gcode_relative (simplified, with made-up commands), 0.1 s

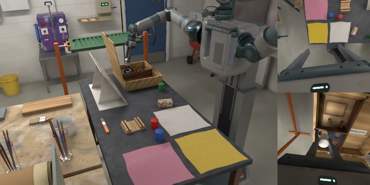R 383 -708 131, 25 -2 -97, 10 99 0, 42. L 369 272 441, 0 0 -100, 0 -100 0, 128. Base. Camera 1091 976 791, -38 -80 -47, -89 45 -4

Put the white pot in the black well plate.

T1 G91 G1 X1.6 Y-1.5 Z-5.4 A0.0 B0.0 C0.0 S32.4
